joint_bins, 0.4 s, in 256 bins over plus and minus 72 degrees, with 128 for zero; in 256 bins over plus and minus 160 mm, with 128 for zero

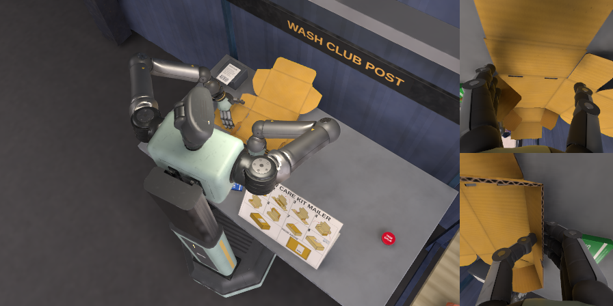R joints 74 25 -116 124 -62 -50 2, 369 -60 49, 33 14 -93, -94 2 -33, 0, tips 0 -7 144, 23 7 146, 0 8 146, -23 8 146. L joints 80 46 -113 103 -40 -3 -38, 489 136 53, 7 -40 -91, 100 3 7, 126, tips 0 76 145, 23 -74 147, 0 -74 147, -23 -71 148. Torso joints 818. Base. Camera -398 -545 1864, 34 30 -89, 48 -87 -11

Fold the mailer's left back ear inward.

128 128 128 128 128 128 128 0 128 128 128 128 128 128 128 128 128 128 128 128 119 130 133 88 128 183 106 255 128 128 128 128 128 128 128 128 128 128 126 127 127 128 128 128
